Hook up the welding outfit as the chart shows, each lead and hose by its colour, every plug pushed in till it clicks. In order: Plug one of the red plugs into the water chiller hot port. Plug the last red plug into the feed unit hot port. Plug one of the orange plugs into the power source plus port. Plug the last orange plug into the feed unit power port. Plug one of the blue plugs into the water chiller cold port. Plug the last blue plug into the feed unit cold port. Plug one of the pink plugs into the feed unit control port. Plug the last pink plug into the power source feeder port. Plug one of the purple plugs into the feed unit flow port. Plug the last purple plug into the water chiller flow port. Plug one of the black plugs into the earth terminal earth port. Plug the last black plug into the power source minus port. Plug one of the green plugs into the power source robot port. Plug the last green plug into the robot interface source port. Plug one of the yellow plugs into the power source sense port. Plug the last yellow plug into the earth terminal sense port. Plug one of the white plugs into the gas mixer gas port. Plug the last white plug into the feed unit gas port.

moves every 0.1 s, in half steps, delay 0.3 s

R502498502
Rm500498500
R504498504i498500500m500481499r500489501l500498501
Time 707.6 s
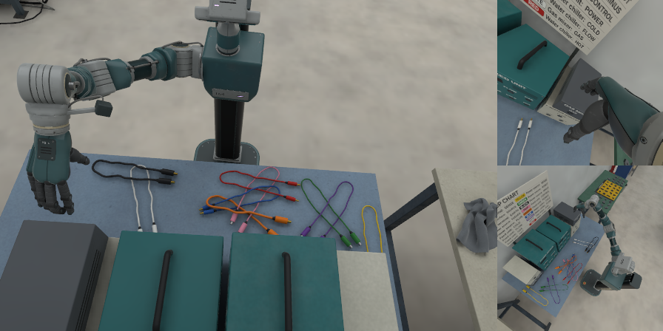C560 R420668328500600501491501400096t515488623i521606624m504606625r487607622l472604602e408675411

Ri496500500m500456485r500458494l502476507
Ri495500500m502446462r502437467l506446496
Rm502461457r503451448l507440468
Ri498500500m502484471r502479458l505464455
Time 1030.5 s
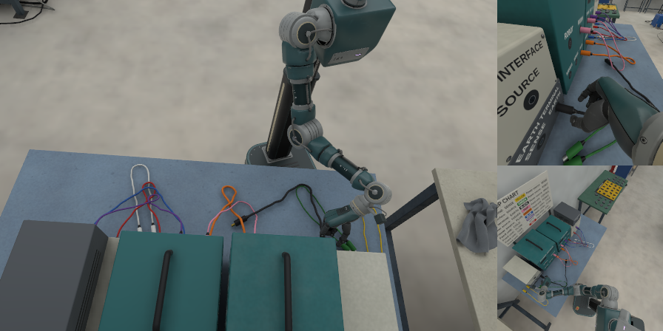C560 R589759327495583444400501509021t515522624i515572626m507543574r490540566l478539559e569735417

R505456574500496500500e507520548
R505460564500496500500e525518554
R505468554500496502500e531514550
R502482532e520506530
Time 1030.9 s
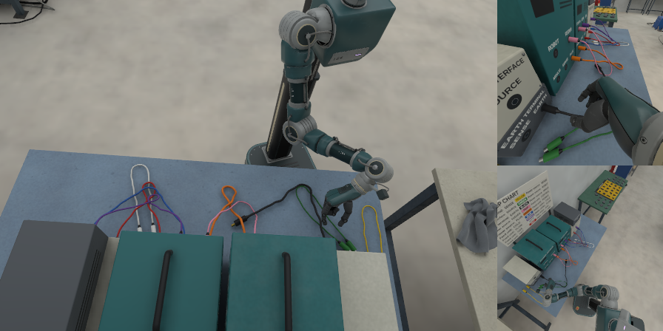C560 R589748343497583444400501506021t515522624i515572626m507543574r490540566l478539559e566741428

hold
hold
hold
R480502508500506500500i500499500
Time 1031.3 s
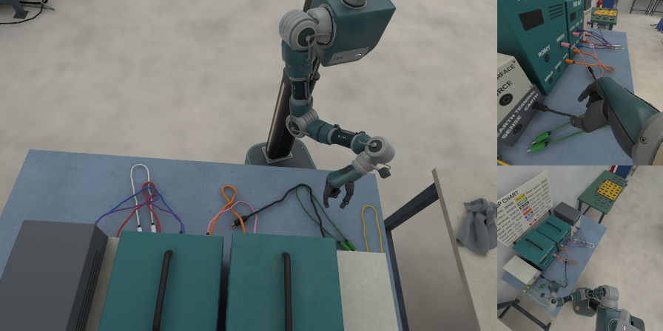C560 R589743352498583444400500503021t515522624i515572626m507543574r490540566l478539559e570743435

R458506513500514500500t500505499i500494499
R436510515498520500500t500502500i500497500e488510522
R426512517498522500500t500502500i500498500e488510526
R422514521500522500500t500508499i501492499m500500499r500500499l501501499e484510526
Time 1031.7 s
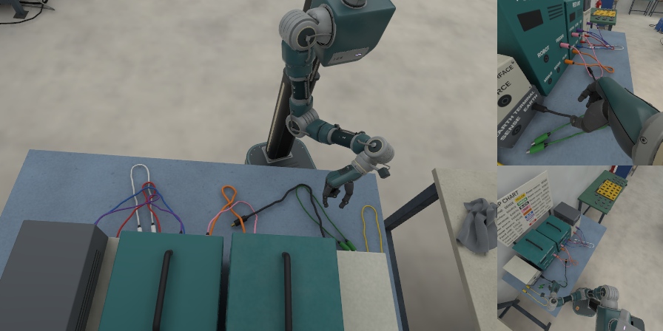C560 R588743352497583444400500505020t515522624i515572626m507543574r490540566l478539559e570743435

R424516523500522500500t500503500i500496500m500500501r500500501l501500500
R428520525500522500500i500499500r500500501
R432526529500522502500t500504499i500496499m500501500r500500499
R438532533500520502500t500500501i499500500m500501500r499500500
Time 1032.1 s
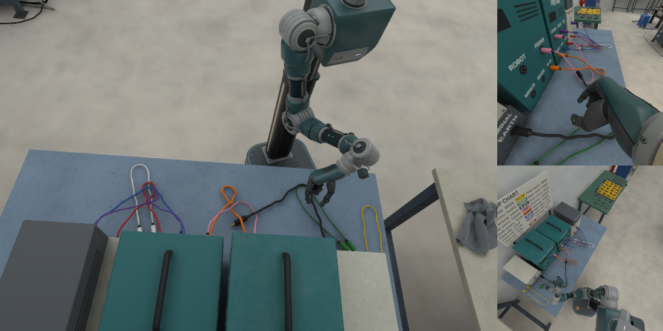C560 R573746356489583445402500520013t515527624i515566625m507543574r490540566l479539559e566745440

R440534533500518500500t500503499i500496499r500500499e470508532
R440534533498518500500t501510497i502490497m500500497r500500498l500500498e470508532
R442532533498518500500t500499501i500502501m499500500r500500501l500500501e474506532
R452530529500516500500t499496502r500500501l500500501
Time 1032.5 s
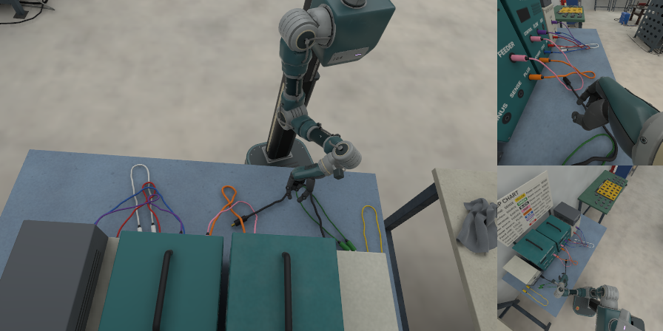C560 R556752362480583448407500536008t515530624i515563625m507544574r490540566l479539559e560747448

R462522524500512502500t499494502m500500502
R478514514
R494504506500502500500
hold
